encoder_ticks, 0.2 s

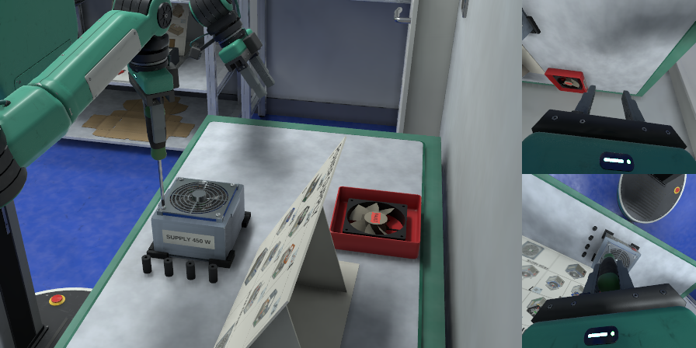R joints 86 48 -71 125 -84 104 -140, 453 -186 266, 1 0 -100, -61 79 0, 29. L joints 93 51 -98 128 54 -75 79, 563 183 202, 57 -5 -82, 8 100 0, 50. Torso joints 677. Base. Camera 859 -1146 795, -19 84 -52, 98 22 0
3025,2591,1235,3475,1094,3229,460,29,3110,2626,936,3503,2663,1190,2942,50,677,0,0,2048

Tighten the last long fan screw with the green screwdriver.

3018,2594,1226,3477,1082,3221,530,0,3106,2625,934,3502,2658,1192,2944,50,680,0,0,2048
